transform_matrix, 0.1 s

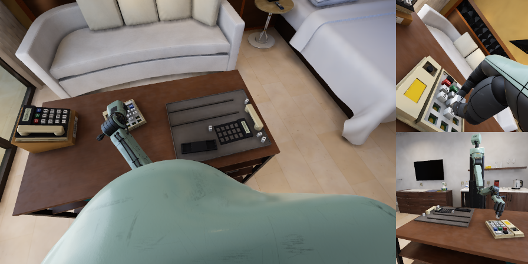R 726 172 890, 33 -17 -93, 94 18 30, 2, tips 20 41 148, 21 71 149, 8 54 76, -13 52 68. Base. Head -20 60. Camera 92 -22 1646, 46 -17 -87, -35 -94 0
matrix: -0.113 0.937 0.329 0.726 0.969 0.177 -0.172 0.172 -0.219 0.300 -0.929 0.890; gripper: 0.002; thumb: 0.020 0.041 0.148; index: 0.021 0.071 0.149; middle: 0.008 0.054 0.076; ring: -0.013 0.052 0.068
base: 0.000 0.000 0.000
head: -0.353 1.055

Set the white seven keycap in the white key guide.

matrix: -0.142 0.929 0.342 0.727 0.967 0.205 -0.155 0.184 -0.214 0.308 -0.927 0.866; gripper: 0.000; thumb: 0.020 0.051 0.145; index: 0.023 0.062 0.146; middle: 0.008 0.053 0.077; ring: -0.013 0.051 0.068
